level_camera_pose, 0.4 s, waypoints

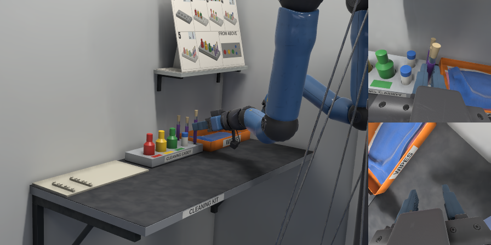R 328 420 1986, -33 91 26, 92 24 31, 50. L 68 416 1904, -76 30 58, 61 0 80, 12. Base. Camera 517, 1 21 98, 100 -5 0
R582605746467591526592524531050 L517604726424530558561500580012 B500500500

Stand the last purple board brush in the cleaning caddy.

L517605726424530558561500580000
